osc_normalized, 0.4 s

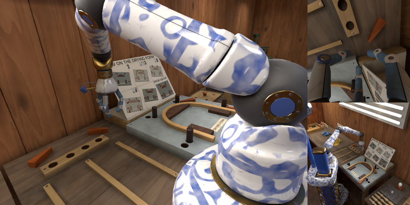R 374 -458 123, 2 -1 -100, -14 -99 1, 49, tips 0 -33 146, 28 16 146, -28 16 146. Base. Camera 283 223 414, -13 -92 -37, -98 17 -6

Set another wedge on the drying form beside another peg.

[0.474, -0.236, -0.121, 0.003, 0.016, -0.119, 0.30, 0.000, 0.000, 0.000, 0.000, 0.000, 0.000, 0.000, 0.000, 0.000, 0.000, 0.000, 0.000]
